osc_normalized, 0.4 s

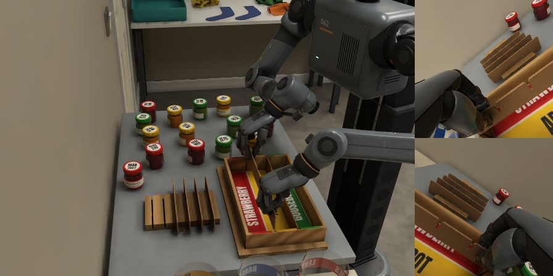R 410 24 101, 7 8 -99, 95 -30 4, 0, tips 16 41 124, 24 55 124, 6 55 125, -13 42 57. L 483 250 102, 4 -2 -100, -95 30 -5, 0, tips 17 -39 123, 24 -53 124, 6 -53 125, -13 -42 57. Camera 956 889 793, -36 -77 -53, -91 42 0

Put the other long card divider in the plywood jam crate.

[0.002, 0.000, -0.146, 0.000, -0.013, 0.003, 0.99, 0.006, -0.006, 0.008, 0.000, 0.000, 0.000, 0.000, 0.000, 0.000, -0.001, 0.008, -0.005, -0.001, -0.003, -0.145, -0.002, -0.002, 0.003, 1.00, 0.000, 0.000, 0.000, 0.000, 0.000, 0.000, 0.000, 0.000, 0.000, 0.000, 0.000, 0.000]
